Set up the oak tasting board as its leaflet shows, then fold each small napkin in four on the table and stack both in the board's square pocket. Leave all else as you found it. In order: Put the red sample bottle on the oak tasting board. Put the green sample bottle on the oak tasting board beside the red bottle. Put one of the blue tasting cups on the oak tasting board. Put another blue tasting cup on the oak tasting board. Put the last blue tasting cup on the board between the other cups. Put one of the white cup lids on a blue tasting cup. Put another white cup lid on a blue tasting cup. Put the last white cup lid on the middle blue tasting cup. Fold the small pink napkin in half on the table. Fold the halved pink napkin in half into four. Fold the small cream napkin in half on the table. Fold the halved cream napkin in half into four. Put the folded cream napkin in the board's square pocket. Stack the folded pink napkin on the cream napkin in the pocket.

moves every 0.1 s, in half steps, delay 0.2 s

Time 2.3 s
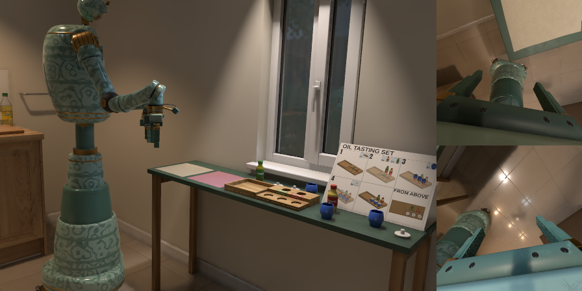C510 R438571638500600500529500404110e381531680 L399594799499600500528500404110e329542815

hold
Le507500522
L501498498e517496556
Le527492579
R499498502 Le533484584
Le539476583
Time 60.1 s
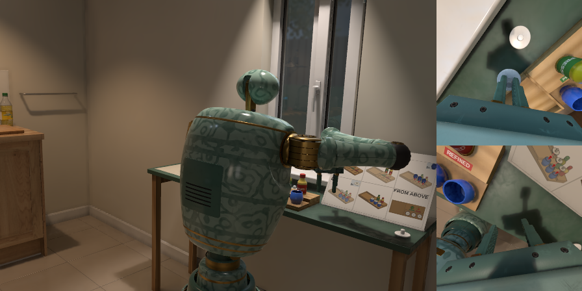C510 R616610622500600501600500505051e650559561 L577615711501600501478501402013e506572704

R581510424 L460472392
R580512426 L459484392
R579514428500502500495 L459494394
R579516428 L464506408
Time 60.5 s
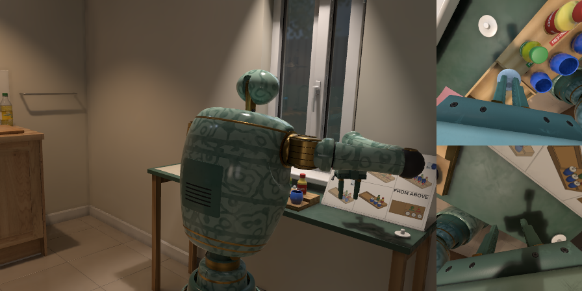C510 R636612605500600500600500505048e650560534 L568608686501600501478501402013e500565707

R580518426498500499497 L472512423
R579520428 L482514451
R578518430 L492514476e504516497
R576518431 L498512490
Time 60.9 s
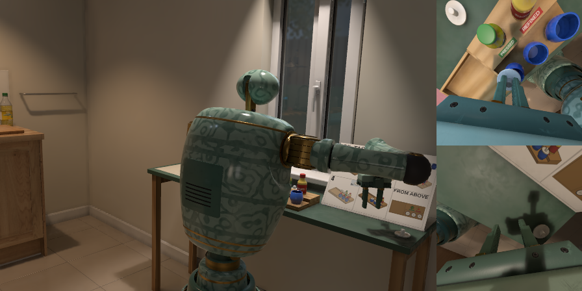C510 R651616592499600500600501504040e646561521 L563610671500600501478501402013e501564707

R575518432501502498496
R563520442 L498502499
R549522456499500497500 L498500499
R529522474
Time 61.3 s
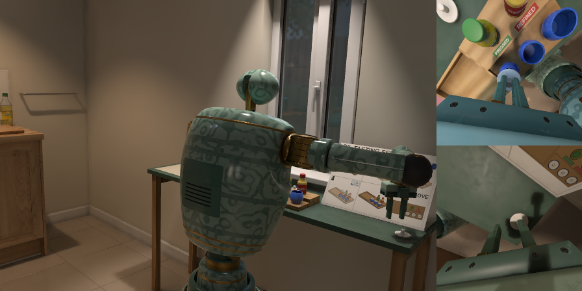C510 R667620578499600500600501504036e641560511 L562612669500600500478500402013e502566706

R513518488
R503510495
R499504497
hold
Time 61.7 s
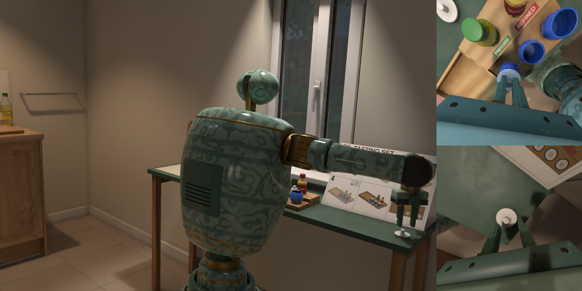C510 R673625573500600499600500504036e640560509 L562612669500600500478500402013e502566707

hold
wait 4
L497500501
hold
hold
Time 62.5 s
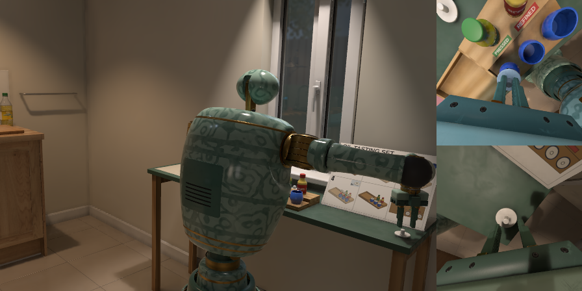C510 R673625573500600499600500504036e640560509 L562612669500600500478500402013e502566707

hold
L499500497
L499504497
L497508496
L499510497
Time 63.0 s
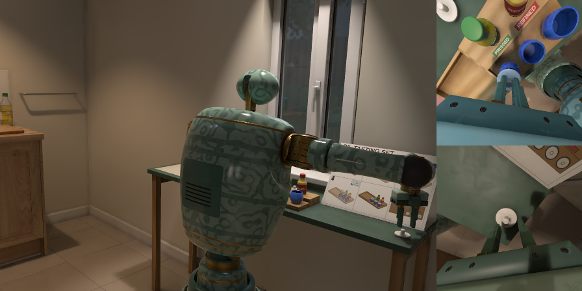C510 R673625573500600499600500504036e640560509 L562612669500600500478500402013e501567707

L499508497
L500508500
L500508500
L498508499
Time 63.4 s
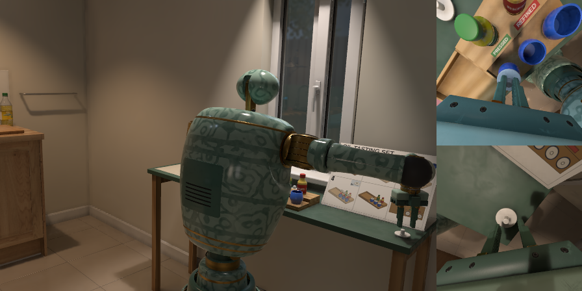C510 R673625573500600499600500504036e640560509 L562614669500600500478500402013e501568706

L498506499
hold
L500500500
hold
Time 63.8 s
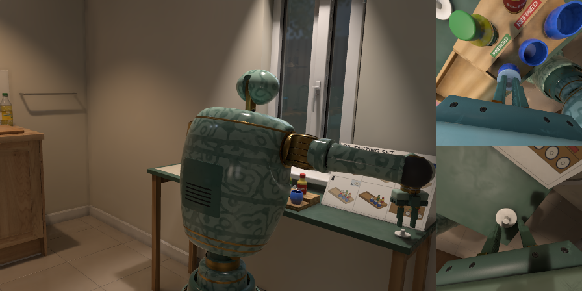C510 R673625573500600499600500504036e640560509 L562616669500600500478500402013e501569706

hold
L501500498
L502500496
L502502496
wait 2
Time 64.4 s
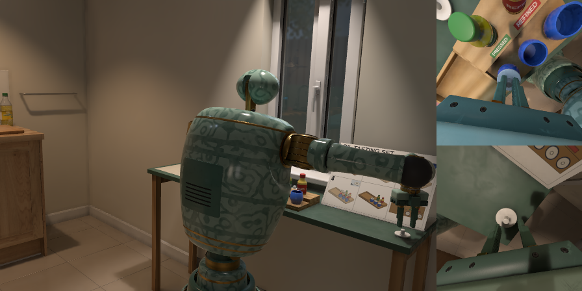C510 R673625573500600499600500504036e640560509 L562616669500600500478500402013e502569706

L500500500
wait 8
R496504504 L500500500500500500511
R494510508502500501500 L500498500
R494520508 L500490500
R495528506 L502478501501500498500
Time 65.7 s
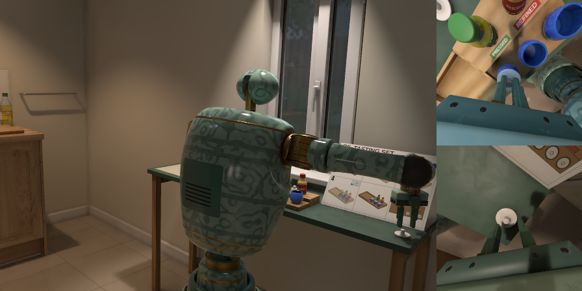C510 R672626574500600500600500504036e640560509 L562616669499600500478500402024e502569706

R494528504 L512462513
R497520501500500500472 L527448527500500500504
L544440545
L560440559
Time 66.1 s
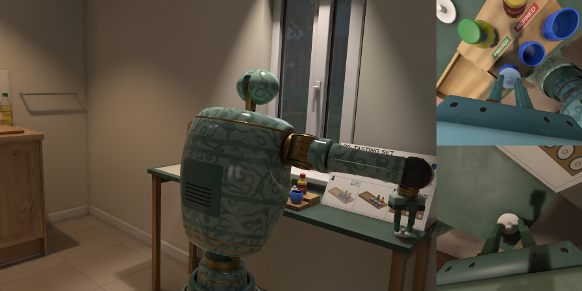C510 R671630575500600500600500504036e641562510 L564612670500600500478500402024e502566706

L568448568e539478489
L573462573501500498505
R500490500 L577486577
R498476499 L579508578
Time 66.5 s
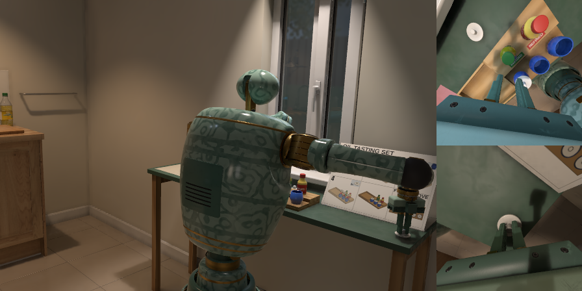C510 R671632575500600500600500504013e641562510 L575600682500600499478499402028e509558705

R493456505 L576530576
R481442515 L569546571503500499503
R456450538 L552568553
R431468561 L533582532
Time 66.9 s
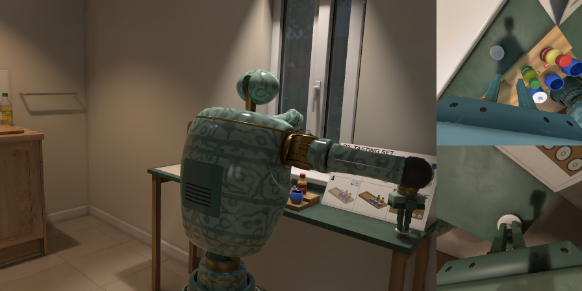C510 R670625576500600500600500504013e640560510 L593601700500600499478499402036e524562698

R417480575 L514586516
R413484575 L504576506
R413486575 L500556500
R413486575e527502570 L499532497
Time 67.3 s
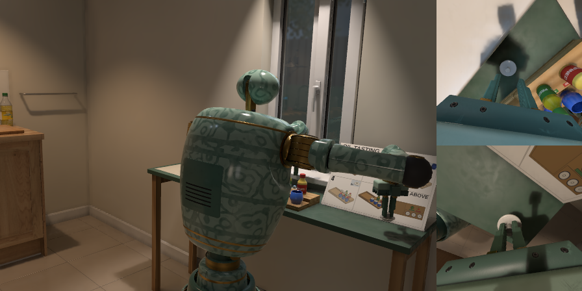C510 R658619586500600500600500504013e643561515 L599616707500600499478499402036e529569694

R413484575 L498516499
R415484576 L500506500
R412486576 L500502500
R413486575
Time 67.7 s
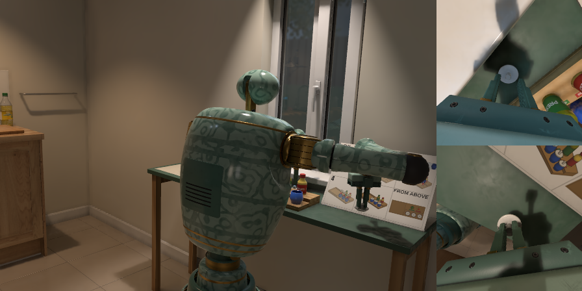C510 R637616604500600500600500504013e650562535 L599624707500600500478500402036e528574693

R415484574
R413484575
R413486575
R415486576
